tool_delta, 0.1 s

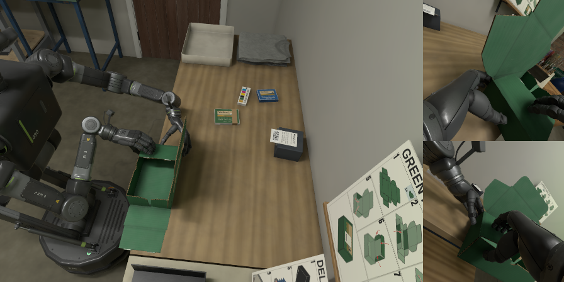R -228 937 688, 51 85 -16, 85 -52 -5, 59, tips 14 8 124, 21 83 125, 4 82 125, -13 83 122, -27 86 110. L -123 965 719, -39 45 -81, -91 -6 40, 89, tips 15 5 125, 21 -100 125, 4 -99 126, -13 -99 121, -27 -97 106. Base. Camera 1822, 3 78 62, 100 -4 0

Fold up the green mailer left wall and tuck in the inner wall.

R499503503501498504498t501503500i500500500m500502501r500499500l500500500 L501507506503500498499t500500500i500502501m500500500r500500500l500498500 B500500500
